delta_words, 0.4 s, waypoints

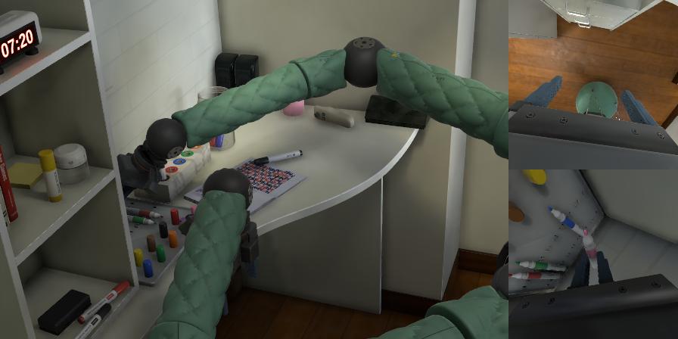R -386 896 1502, -70 71 0, -59 -59 -55, 15. L -93 903 1168, 0 100 0, 45 0 90, 110. Base. Camera 1768, -3 49 87, 100 7 0

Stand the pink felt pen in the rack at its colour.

R right 45 up 61 away 94 tipnear 26 cw 30 tipleft 3 close 15 L right 0 B500500500
